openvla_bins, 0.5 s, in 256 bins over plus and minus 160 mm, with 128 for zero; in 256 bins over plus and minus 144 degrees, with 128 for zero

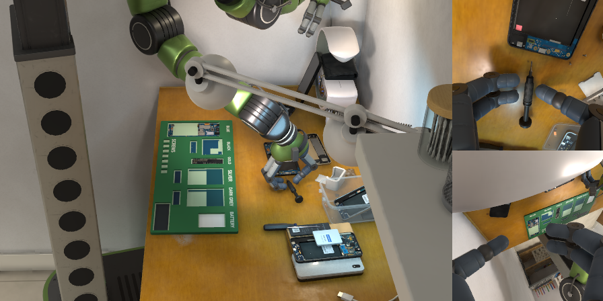R 201 -306 1824, -39 89 24, -1 25 -97, 44, tips 0 -32 130, 12 29 131, -12 30 131. L 152 83 1679, 4 81 59, 96 -19 19, 19, tips 0 18 129, 12 -18 131, -12 -17 131. Base. Camera 1054, 0 -81 -58

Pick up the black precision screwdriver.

128 128 128 128 128 128 90 128 128 128 128 128 128 128 128 128 128 131 130 128 128 128 38 128 128 128 128 128 128 128 128 128 128 128 128
